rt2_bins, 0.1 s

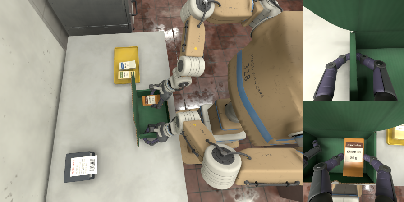R 474 -55 101, 46 0 -89, 2 -100 1, 47, tips 0 -31 146, 0 32 147. L 523 113 23, 68 3 -73, 3 -100 -1, 4, tips 0 12 144, 0 -8 146. Base. Camera 510 262 867, -3 -38 -93, -100 7 1

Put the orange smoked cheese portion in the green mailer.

0 128 133 116 128 128 128 190 128 128 128 128 128 128 128 128 128 128 128 128 255 128 126 126 128 131 126 128 128 128
